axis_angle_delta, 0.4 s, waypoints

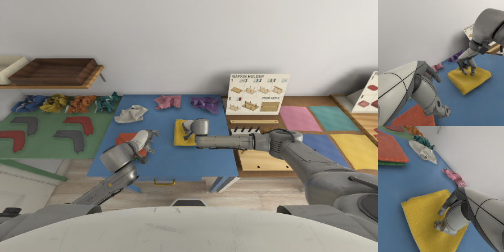R 565 11 829, 0 0 -100, 86 50 0, 7, tips 16 34 134, 17 67 136, 7 47 80, -11 43 71. L 441 176 943, 22 -26 -94, -96 13 -26, 46, tips 12 -8 134, 16 -93 135, 7 -47 81, -11 -44 71. Base. Head 0 54. Camera 127 1 1528, 59 0 -81, 0 -100 0

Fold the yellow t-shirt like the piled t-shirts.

right position: 0.8 0.0 -2.2; rotation: -0.19 -0.03 0.98 0.5; thumb: 0.1 0.0 0.0; index: 0.0 0.0 0.0; middle: 0.0 0.0 0.0; ring: 0.0 0.0 0.0
left position: 0.1 0.0 0.0; thumb: 0.0 0.0 0.0; index: 0.0 0.0 0.0; middle: 0.0 0.0 0.0; ring: 0.0 0.0 0.1
base: 0.0 0.0 0.0
